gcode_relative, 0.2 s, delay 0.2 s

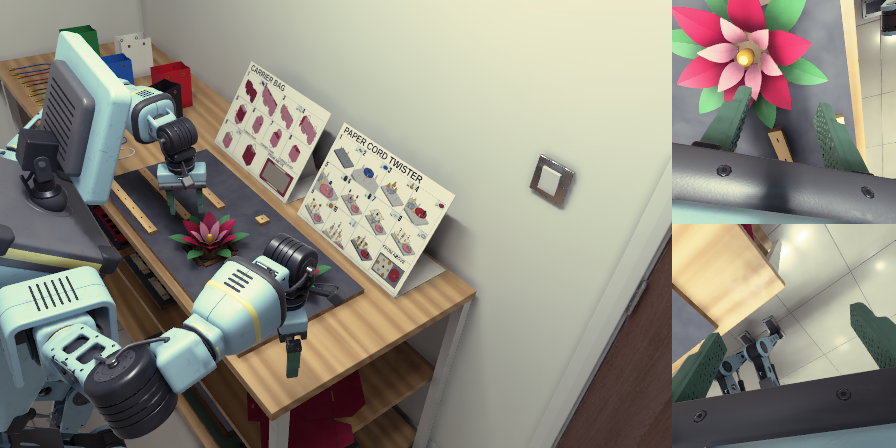R 420 -471 208, 0 0 -100, -35 -94 0, 110. L 465 80 148, 4 -1 -100, -90 43 -4, 56. Base. Camera 14 -1089 1062, 50 62 -61, 82 -57 9

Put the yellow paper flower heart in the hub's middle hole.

T2 G91 G1 X-15.8 Y11.6 Z6.1 A0.0 B0.0 C0.0 S60.2
